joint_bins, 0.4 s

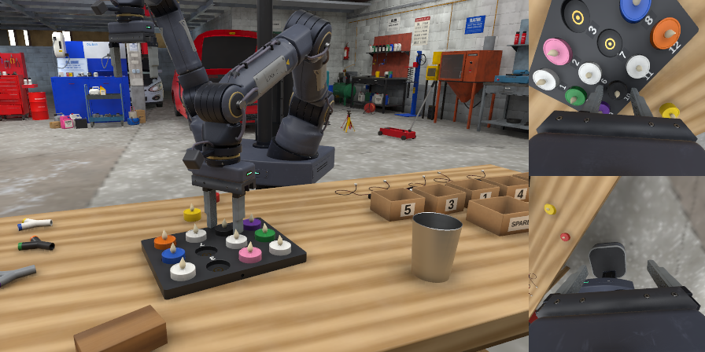R joints -23 14 1 84 -19 90 25, 422 -150 301, 0 0 -100, 0 -100 0, 110. L joints 3 56 4 59 -26 67 5, 624 230 33, 0 0 -100, -9 -100 0, 50. Torso joints 505. Camera 1188 584 318, -87 -42 -28, -43 90 0

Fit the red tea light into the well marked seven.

128 128 128 128 128 128 128 255 115 97 129 173 126 113 149 115 128
